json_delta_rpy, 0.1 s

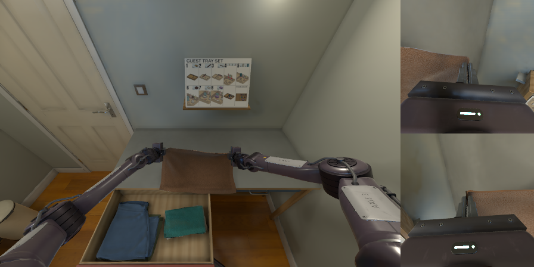R 690 -201 960, 76 5 -65, -65 0 -76, 4. L 706 240 977, 75 -9 -65, 65 0 76, 3. Base. Head 0 43. Camera 141 0 1654, 73 0 -69, 0 -100 0

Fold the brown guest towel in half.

{"right": {"position": {"x": 5.5, "y": -0.2, "z": -6.1}, "rotation": {"roll": 0.0, "pitch": -0.3, "yaw": 0.0}, "grip": 0.00}, "left": {"position": {"x": 6.7, "y": 0.1, "z": -6.8}, "rotation": {"roll": 0.0, "pitch": -0.3, "yaw": 0.2}, "grip": 0.00}}
